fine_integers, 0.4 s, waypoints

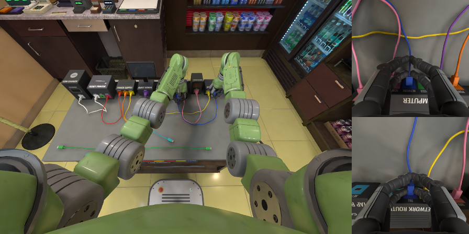R 671 -263 42, 3 3 -100, -9 100 3, 0, tips 19 -2 146, 18 7 147, -18 13 145, -18 -13 145. L 619 -16 44, -9 0 -100, -1 100 0, 0, tips 18 2 148, 18 -8 148, -18 -10 146, -18 7 146. Base. Head 0 58. Camera 98 -2 678, 53 0 -85, 0 -100 0
67091,-26305,4249,-1385,31027,446,0,1914,-226,14616,1842,671,14671,-1842,1268,14550,-1842,-1263,14510,61919,-1564,4380,228,-30519,-47,0,1827,226,14759,1842,-769,14793,-1842,-1000,14587,-1842,677,14606,0,0,0,2,10124

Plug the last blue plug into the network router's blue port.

67797,-26270,4597,-1461,30898,418,0,1869,2870,12362,1842,-3682,11255,-1842,-2785,11725,-1842,2714,11787,63052,-1453,4706,218,-30619,-47,7,1827,-3076,12360,1842,3732,11193,-1842,2999,11684,-1842,-3326,11504,4,0,0,-27,10112
